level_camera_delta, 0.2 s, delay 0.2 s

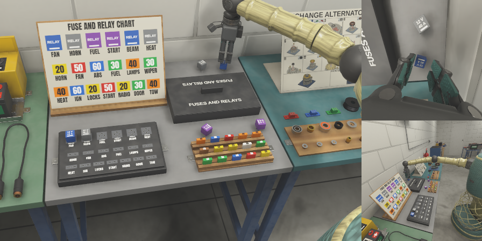R 231 875 1236, 1 100 0, 17 0 99, 41. Base. Camera 1747, 4 71 70, 100 -6 0

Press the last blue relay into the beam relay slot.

R498531497500500500495 B500500500
